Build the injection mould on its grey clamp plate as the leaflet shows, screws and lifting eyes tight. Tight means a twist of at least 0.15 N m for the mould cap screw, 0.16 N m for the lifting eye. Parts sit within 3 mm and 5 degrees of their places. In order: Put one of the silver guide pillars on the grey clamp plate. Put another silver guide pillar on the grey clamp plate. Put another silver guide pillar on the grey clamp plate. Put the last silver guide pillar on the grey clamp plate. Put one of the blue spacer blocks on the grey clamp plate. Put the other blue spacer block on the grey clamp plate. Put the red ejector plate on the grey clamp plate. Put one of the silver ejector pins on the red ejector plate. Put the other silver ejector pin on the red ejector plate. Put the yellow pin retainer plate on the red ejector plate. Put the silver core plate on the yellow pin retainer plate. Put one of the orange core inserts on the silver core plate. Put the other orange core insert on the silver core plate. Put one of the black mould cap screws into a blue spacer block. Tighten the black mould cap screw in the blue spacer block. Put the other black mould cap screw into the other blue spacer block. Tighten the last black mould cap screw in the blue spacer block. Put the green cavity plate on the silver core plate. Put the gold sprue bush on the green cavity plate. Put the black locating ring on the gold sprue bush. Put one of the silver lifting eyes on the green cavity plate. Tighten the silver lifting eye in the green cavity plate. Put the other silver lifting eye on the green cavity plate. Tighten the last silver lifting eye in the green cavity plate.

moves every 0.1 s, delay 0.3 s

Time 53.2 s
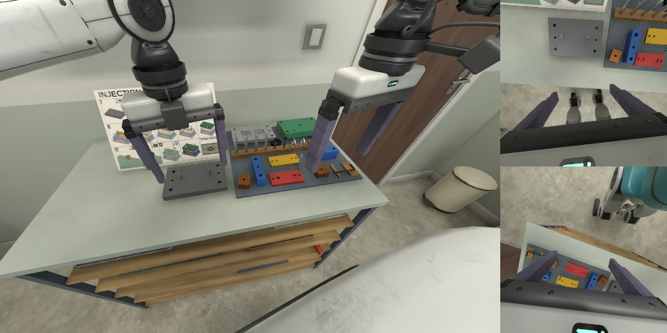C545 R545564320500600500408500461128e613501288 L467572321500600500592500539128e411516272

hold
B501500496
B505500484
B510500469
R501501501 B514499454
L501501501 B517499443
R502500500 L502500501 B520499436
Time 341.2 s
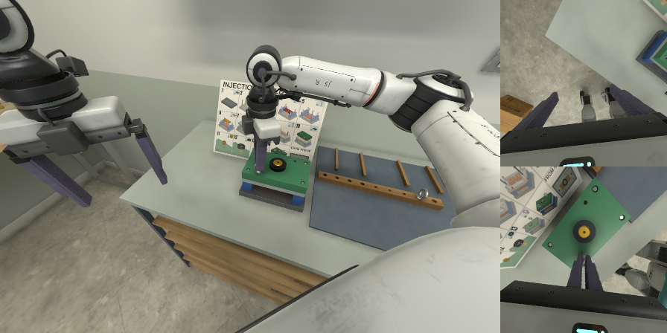C545 R506592344500600500516500401007e578536327 L436572307500600500592500539128e386518252

hold
R500500500499496500500
R500501500499477500500
R500501500500456500500
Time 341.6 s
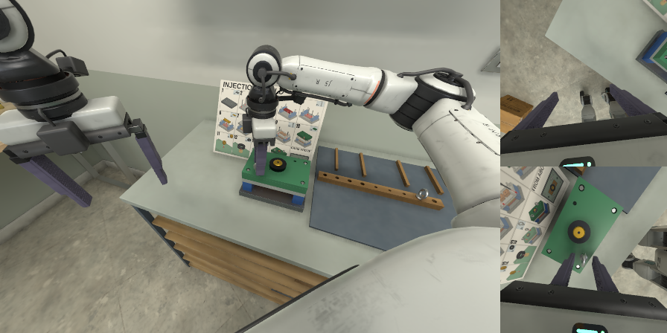C545 R506592344500600500507500400046e578535327 L436572307500600500592500539128e386518252

R500500500500447500500
R500499500500445500500
R500500500500445501500
R500500500500446501500
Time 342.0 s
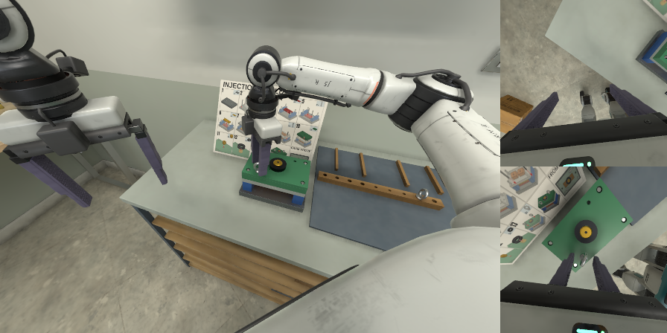C545 R506592344500600499531499405046e578536327 L436572307500600500592500539128e386518252

R500500500500446500500e500499500
R500500500500445500500
R500500500500445500500
R500500500500446500500
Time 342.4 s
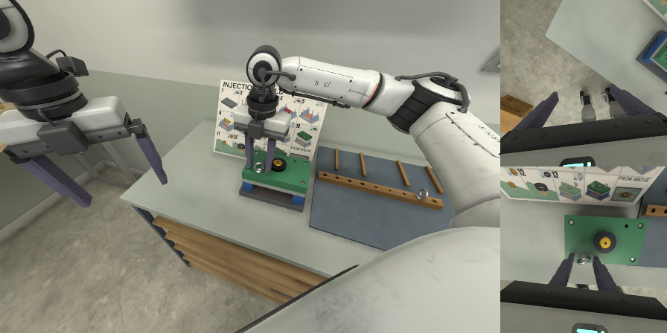C545 R506592344500600499591500458046e578537327 L436572307500600500592500539128e386518252

R500500500500446501500
R500500500500445501500
R500500500500445500500
R500500500500445500500e499497500
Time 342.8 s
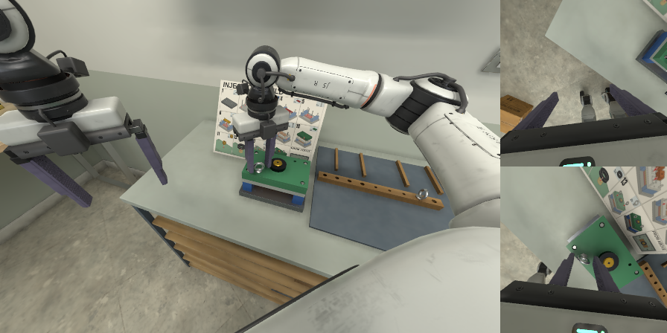C545 R506592344501600500587500549046e577538327 L436572307500600500592500539128e386518252

R500500500500446500500
R500500500500446500500
R500500500500445500500
R500500500500445500500
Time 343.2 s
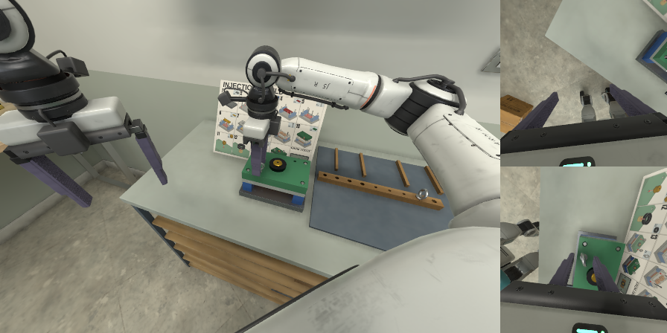C545 R506592343500600500522500597046e578538327 L436572307500600500592500539128e386518252

R500500500500446500500
R500500500500446500500
R500500500500445500500
R500500500499445500500
